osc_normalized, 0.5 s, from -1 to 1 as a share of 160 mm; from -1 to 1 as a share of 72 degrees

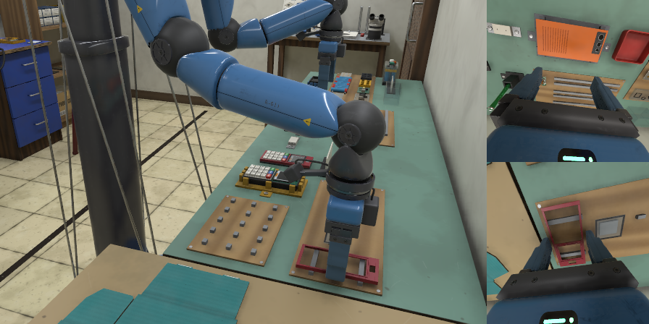R 567 -309 21, 0 0 -100, -5 100 0, 67. L 407 383 137, 0 0 -100, 0 100 0, 94. Base. Camera 608 -871 440, -31 85 -42, 93 35 2

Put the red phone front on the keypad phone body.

[0.001, 0.000, -0.001, 0.000, 0.000, 0.000, 0.63, 0.000, 0.000, 0.000, 0.000, 0.000, 0.000, -1.00, 0.000, 0.000, 0.000]
